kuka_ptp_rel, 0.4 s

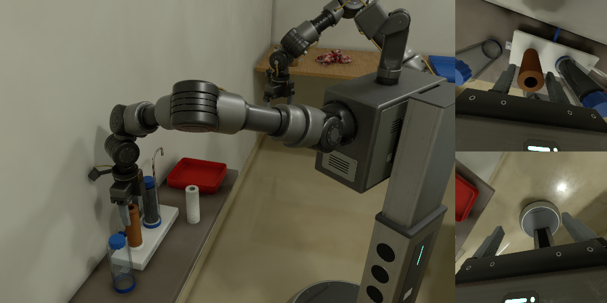R joints 137 -9 -129 102 -36 37 -158, 457 15 234, 0 0 -100, 0 -100 0, 110. L joints -11 115 -17 90 -60 24 134, 339 698 150, 0 0 -100, 63 -78 0, 57. Torso joints 695. Base. Camera -529 1039 854, 68 -54 -49, -62 -79 0

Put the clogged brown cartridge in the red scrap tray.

R: PTP_REL {A1 0.02, A2 0.05, A3 0.01, A4 0.08, A5 0.01, A6 -0.04, A7 0.01}
L: PTP_REL {A1 -0.14, A2 -0.03, A3 0.11, A4 -0.04, A5 -0.01, A6 0.03, A7 0.02}
L: GRIP(37.4)
